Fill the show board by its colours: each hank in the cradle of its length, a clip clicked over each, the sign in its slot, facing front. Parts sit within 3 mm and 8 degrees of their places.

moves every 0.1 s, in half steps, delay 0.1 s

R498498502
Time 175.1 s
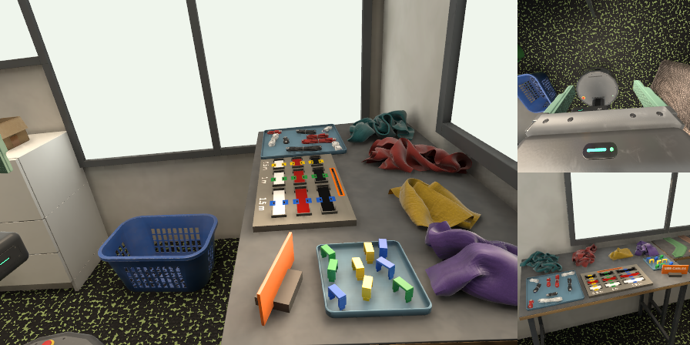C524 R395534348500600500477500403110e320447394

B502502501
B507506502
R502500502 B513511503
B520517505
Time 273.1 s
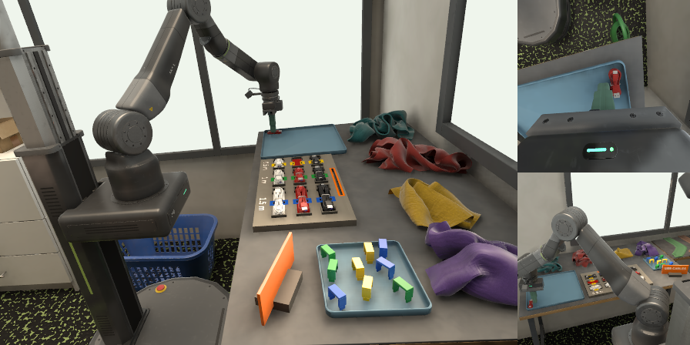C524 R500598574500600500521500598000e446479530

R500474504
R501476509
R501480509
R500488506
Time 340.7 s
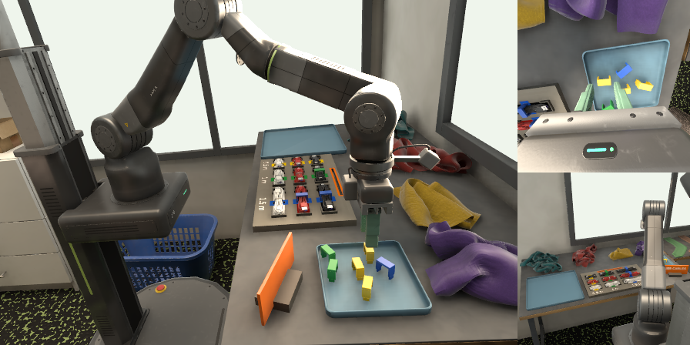C524 R536591376500600500489500401037e474487428

R499528502500500500463
R499518502
R497504501
R497498501
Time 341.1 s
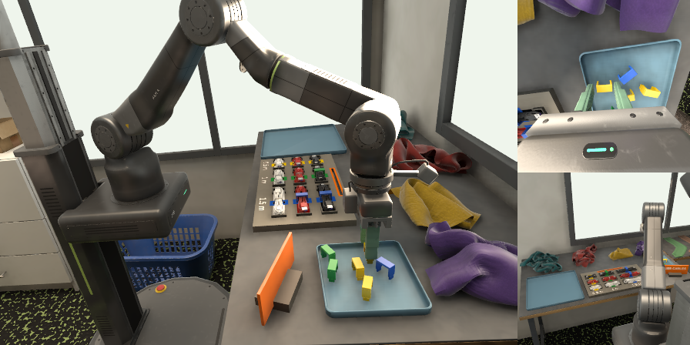C524 R537597376500600500489500401037e475490427

hold
hold
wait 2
R497484501
R499468504500502500500
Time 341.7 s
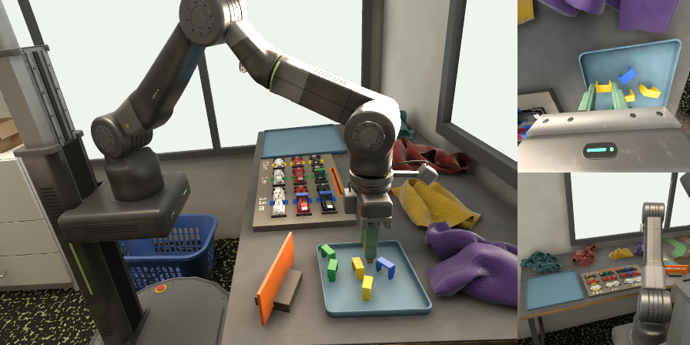C524 R537597376500600500489500401028e475490427

R498452510500506500500
R498448523500510500500
R495458549500520500500
R493474576500530500500
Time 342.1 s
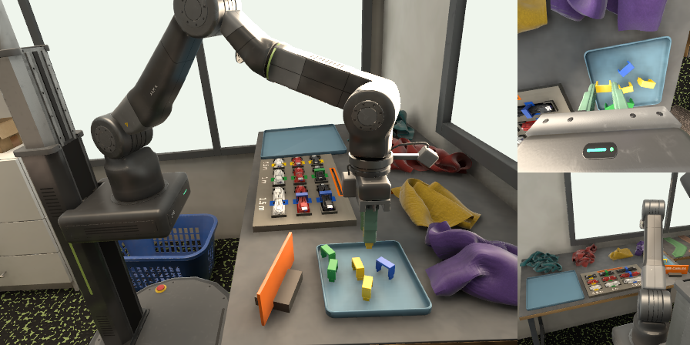C524 R536588379500600500485500401028e473485429

R493486593500536500500
R492494602500538500500
R494498604500536500500
R494498604500536500500
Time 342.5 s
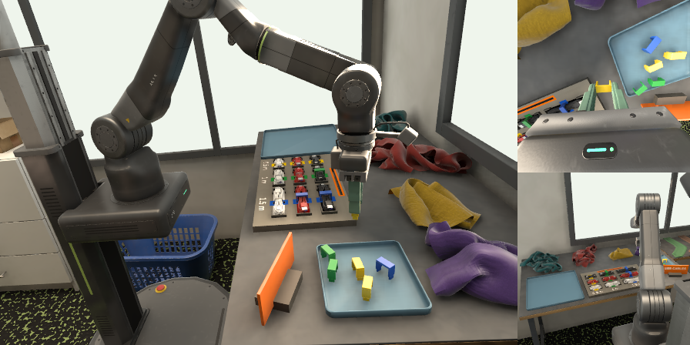C524 R535585398500600500460500408028e469477440

R492498604501536498500
R492498604501536498500
R492498604500538500500
R494498604502538501500
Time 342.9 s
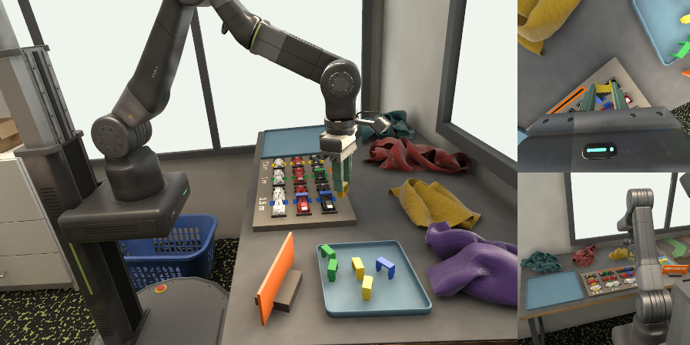C524 R534585421500600500436500423028e466471453

R494498604502536501500
R492500604500536500500
R492500602501536498500
R492498602501536498500
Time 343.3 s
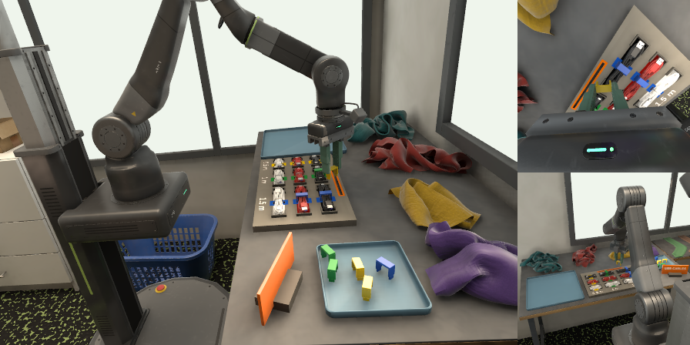C524 R533585444500600499417499444028e464467464

R492498602502538501500
R492498602502538501500
R493500600500536500500
R493502593501536498500
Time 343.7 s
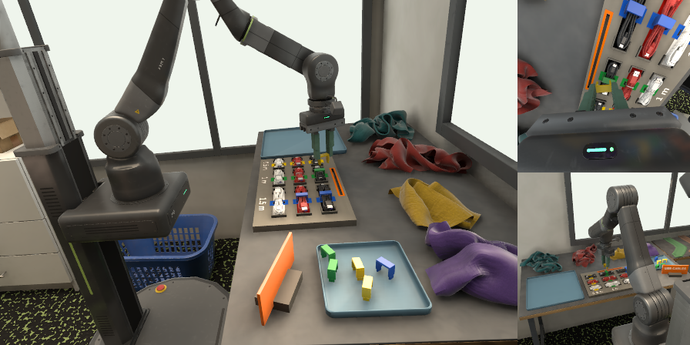C524 R532585464500600500406500466028e461466475

R494504581503534499500
R495506566502532501500
R495506549500526500500
R496504533500518500500
